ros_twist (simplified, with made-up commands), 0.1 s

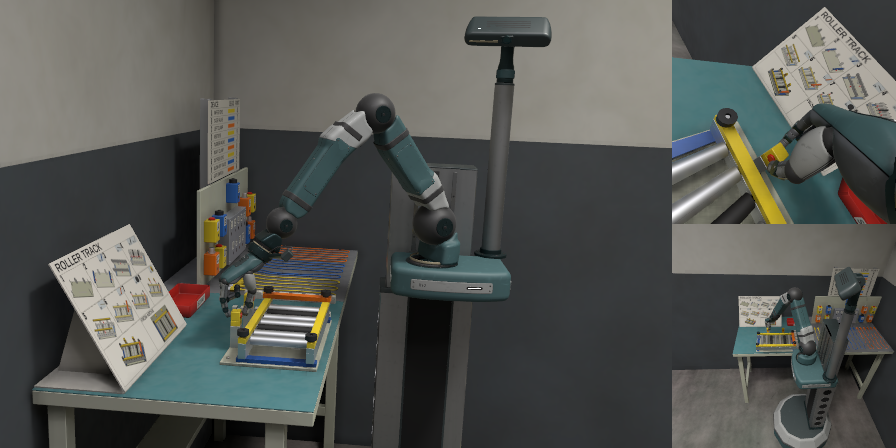R 313 -475 97, 3 2 -100, 39 -92 -1, 14, tips 14 27 124, 15 66 126, 7 45 62. Base. Camera 1887 -149 628, -98 -6 -19, -7 100 4

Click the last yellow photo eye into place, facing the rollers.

twist: {linear: {x: 0.000, y: 0.000, z: 0.000}, angular: {x: 0.00, y: 0.00, z: 0.00}}
gripper: {position: 0.021}
thumb: {thumb_x: 0.008, thumb_y: -0.028, thumb_z: 0.002}
index: {index_x: -0.001, index_y: 0.029, index_z: -0.006}
middle: {middle_x: 0.000, middle_y: -0.010, middle_z: 0.031}
cmd_vel: {linear: {x: 0.000, y: 0.000}, angular: {z: 0.00}}
